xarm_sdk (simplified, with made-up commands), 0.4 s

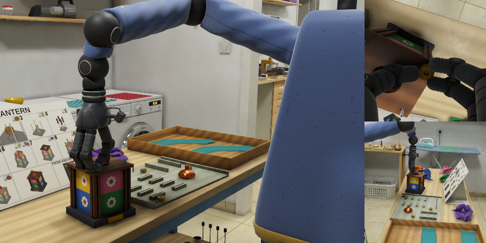R 611 190 159, 0 0 -100, -24 97 0, 11, tips 0 -19 159, 15 14 160, -15 14 160. Camera -242 975 506, 58 -79 -19, -80 -59 2
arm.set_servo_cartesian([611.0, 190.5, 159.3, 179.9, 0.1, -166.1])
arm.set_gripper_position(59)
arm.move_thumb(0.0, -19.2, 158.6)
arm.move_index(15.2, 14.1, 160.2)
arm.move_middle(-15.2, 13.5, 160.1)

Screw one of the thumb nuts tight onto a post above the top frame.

arm.set_servo_cartesian([608.7, 190.8, 159.0, 179.9, 0.0, -208.4])
arm.set_gripper_position(0)
arm.move_thumb(0.0, -13.1, 156.4)
arm.move_index(15.2, 8.5, 157.3)
arm.move_middle(-15.2, 10.4, 158.5)
